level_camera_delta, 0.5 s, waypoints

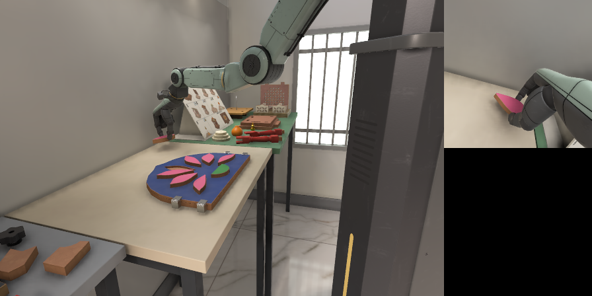R -246 245 1049, 0 100 0, -73 0 69, 20, tips 19 28 149, 20 82 150, 8 54 76, -13 51 67. Base. Camera 302, -1 28 96, 100 4 0

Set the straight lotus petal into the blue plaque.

R525487422500440500485t500510498i501491498m500500500r500500500 B500500500
